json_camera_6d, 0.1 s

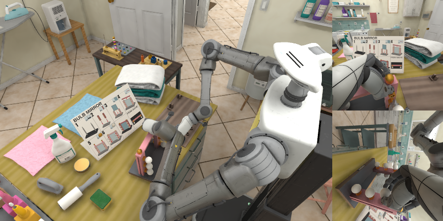R 14 124 1182, -76 18 62, -37 67 -65, 24, tips 15 29 133, 26 69 135, 7 70 135, -11 46 60. L -60 85 1177, 21 21 95, 92 27 -27, 24, tips 15 -30 134, 26 -70 135, 5 -70 135, -12 -47 60. Base. Camera 1120, -1 -69 -72
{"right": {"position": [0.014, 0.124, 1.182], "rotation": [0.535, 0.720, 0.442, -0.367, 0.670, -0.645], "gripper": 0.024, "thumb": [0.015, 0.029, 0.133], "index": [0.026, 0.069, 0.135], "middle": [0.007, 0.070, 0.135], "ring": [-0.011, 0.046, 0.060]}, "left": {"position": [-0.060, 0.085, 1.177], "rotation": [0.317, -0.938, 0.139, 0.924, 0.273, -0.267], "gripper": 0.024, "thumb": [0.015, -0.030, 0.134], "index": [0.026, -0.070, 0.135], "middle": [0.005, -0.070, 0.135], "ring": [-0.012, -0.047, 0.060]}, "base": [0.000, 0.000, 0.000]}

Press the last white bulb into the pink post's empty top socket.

{"right": {"position": [0.011, 0.124, 1.183], "rotation": [0.535, 0.719, 0.445, -0.375, 0.673, -0.637], "gripper": 0.009, "thumb": [0.014, 0.057, 0.123], "index": [0.023, 0.053, 0.130], "middle": [0.006, 0.057, 0.130], "ring": [-0.011, 0.047, 0.060]}, "left": {"position": [-0.060, 0.086, 1.177], "rotation": [0.317, -0.938, 0.141, 0.924, 0.273, -0.267], "gripper": 0.009, "thumb": [0.021, -0.073, 0.114], "index": [0.022, -0.047, 0.127], "middle": [0.006, -0.048, 0.125], "ring": [-0.012, -0.047, 0.060]}, "base": [0.000, 0.000, 0.000]}
